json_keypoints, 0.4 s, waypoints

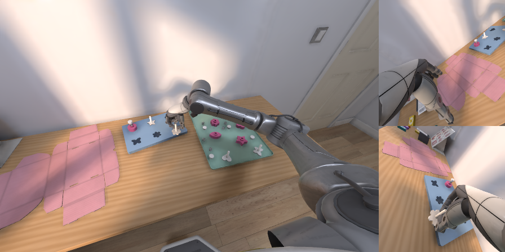R 625 -83 102, -1 0 -100, 47 88 0, 0, tips 18 39 122, 19 61 124, 7 48 70, -11 45 62. L 380 501 325, 0 0 -100, -100 0 0, 104, tips 9 10 133, 25 -112 135, 7 -113 135, -11 -113 131. Base. Head -15 44. Camera 133 -20 597, 69 -18 -70, -26 -97 0
{"right": {"points": [626.3, -83.3, 221.8, 620.4, -91.9, 101.9, 629.8, -74.3, 101.8], "thumb": [17.7, 39.1, 122.5], "index": [19.0, 60.7, 123.9], "middle": [7.4, 48.0, 69.8], "ring": [-10.6, 45.3, 61.6]}, "left": {"points": [380.5, 500.6, 444.8, 318.4, 500.5, 325.0, 442.1, 500.5, 324.7], "thumb": [8.8, 9.9, 133.1], "index": [24.9, -112.4, 134.9], "middle": [6.5, -112.6, 135.3], "ring": [-11.4, -113.3, 131.3]}, "base": [0.0, 0.0, 0.000], "head": [-0.259, 0.774]}

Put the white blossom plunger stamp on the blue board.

{"right": {"points": [679.4, 6.1, 209.7, 674.6, -1.9, 89.7, 684.1, 15.7, 89.8], "thumb": [17.8, 45.1, 120.5], "index": [19.9, 55.0, 121.2], "middle": [7.4, 48.0, 69.7], "ring": [-10.5, 45.4, 61.5]}, "left": {"points": [380.4, 500.9, 444.7, 318.4, 500.8, 324.7, 442.1, 500.8, 324.6]}, "base": [-0.1, 0.1, 0.000]}
